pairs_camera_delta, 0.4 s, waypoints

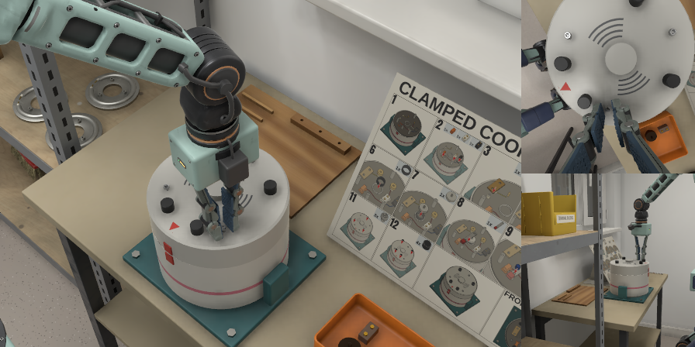R -53 66 1049, 2 66 75, 81 -45 37, 15. Base. Camera 1754, -2 -66 -75

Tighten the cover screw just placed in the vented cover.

position x=+0 y=+0 z=-1 rotation rx=-0.9 ry=-32.6 rz=-37.4 | base forward=+0 left=+0 turn_left=+0.0
